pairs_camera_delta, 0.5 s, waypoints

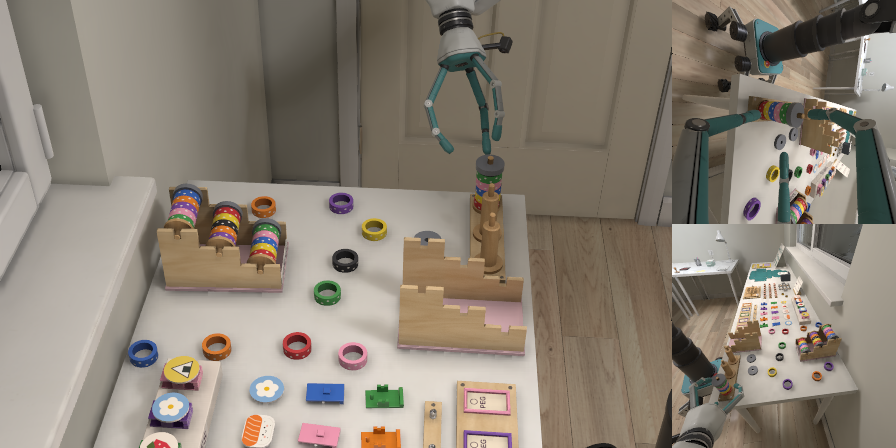R 241 -139 1717, 14 97 -20, -47 -11 -87, 82, tips 0 -47 199, 41 24 200, -41 24 199. Base. Camera 1115, -2 -77 -64

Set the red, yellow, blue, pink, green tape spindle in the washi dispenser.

position x=-2 y=+19 z=+20 rotation rx=-12.8 ry=+38.8 rz=-16.6 grip=-1 thumb thumb_x=+0 thumb_y=+0 thumb_z=+0 index index_x=+0 index_y=+0 index_z=+0 middle middle_x=+0 middle_y=+0 middle_z=+0
